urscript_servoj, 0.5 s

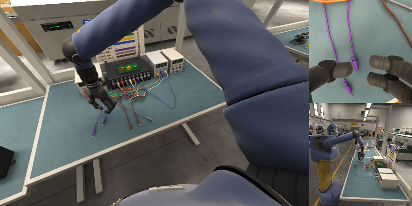R joints 112 4 -116 105 -60 19 -48, 637 150 84, -6 0 -100, -52 -85 3, 23, tips 0 -23 159, 15 22 160, -15 21 160. Torso joints 676. Base. Head -15 48. Camera 132 -22 640, 64 -17 -75, -26 -97 0
servoj([1.9633, 0.0627, -2.0325, 1.8273, -1.0421, 0.3311, -0.8428])
rq_move(217)
set_thumb([0.000, -0.023, 0.159])
set_index([0.015, 0.022, 0.160])
set_middle([-0.015, 0.021, 0.160])
set_torso([0.676])
set_base([0.000, 0.000, 0.0000])
set_head([-0.2602, 0.8370])

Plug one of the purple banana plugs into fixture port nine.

servoj([1.9082, 0.0147, -2.0747, 1.8285, -0.9838, 0.2551, -1.0320])
set_index([0.015, 0.023, 0.160])
set_base([0.000, 0.000, -0.0002])
